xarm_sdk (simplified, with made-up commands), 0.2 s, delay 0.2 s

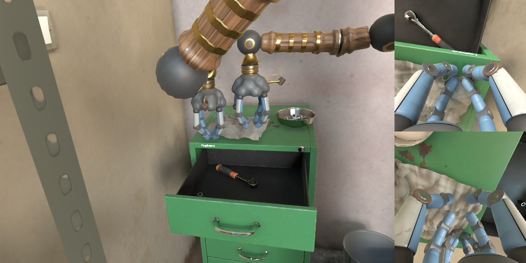R 667 64 906, 0 0 -100, -33 94 0, 41, tips 0 -30 179, 30 0 179, 0 30 179, -30 0 179. L 734 201 868, 1 0 -100, -24 97 0, 20, tips 0 20 179, 20 0 178, 0 -20 179, -19 0 179. Camera -195 620 1297, 86 -34 -38, -40 -91 -10
right.set_servo_cartesian([667.5, 64.4, 906.2, -180.0, 0.2, -160.9])
right.set_gripper_position(179)
right.move_thumb(0.0, -30.3, 178.7)
right.move_index(29.9, -0.5, 178.9)
right.move_middle(0.0, 30.5, 179.2)
right.move_ring(-29.7, -0.2, 179.1)
left.set_servo_cartesian([733.7, 200.8, 868.4, -179.7, 0.2, -166.0])
left.set_gripper_position(86)
left.move_thumb(0.0, 19.8, 178.7)
left.move_index(19.9, -0.4, 178.4)
left.move_middle(-0.2, -19.6, 178.8)
left.move_ring(-19.3, -0.1, 178.6)

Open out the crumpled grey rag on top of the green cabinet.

right.set_servo_cartesian([643.8, 75.2, 900.1, -180.0, 0.2, -175.0])
right.set_gripper_position(177)
right.move_thumb(0.0, -30.9, 178.9)
right.move_index(30.1, -0.7, 178.8)
right.move_middle(-0.1, 30.6, 179.2)
right.move_ring(-29.8, -0.2, 179.1)
left.set_servo_cartesian([733.0, 201.5, 864.6, -179.9, -0.1, -165.9])
left.set_gripper_position(104)
left.move_thumb(0.0, 20.0, 178.8)
left.move_index(20.0, -0.4, 178.4)
left.move_middle(1.2, -23.6, 180.7)
left.move_ring(-27.3, 3.9, 182.5)
